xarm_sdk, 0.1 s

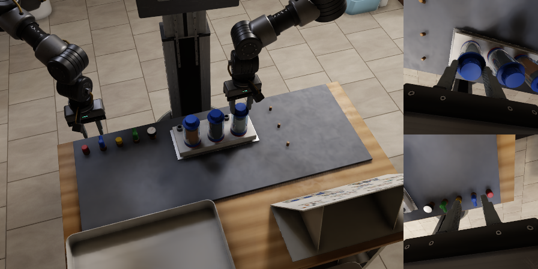R 496 -369 189, 0 0 -100, 10 -100 0, 38. L 469 113 171, 0 0 -100, 13 -99 0, 47. Base. Camera 1305 -131 1200, -59 8 -81, 16 99 -3
right.set_servo_cartesian([495.8, -369.3, 189.0, 179.8, -0.1, 5.6])
right.set_gripper_position(294)
left.set_servo_cartesian([469.2, 112.7, 171.3, 179.9, 0.0, 7.2])
left.set_gripper_position(364)
base.move(0.0, 0.0, 0.0)

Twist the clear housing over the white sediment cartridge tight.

right.set_servo_cartesian([495.9, -369.1, 189.0, 179.8, -0.1, 5.6])
left.set_servo_cartesian([469.4, 112.7, 171.6, 180.0, 0.1, 36.7])
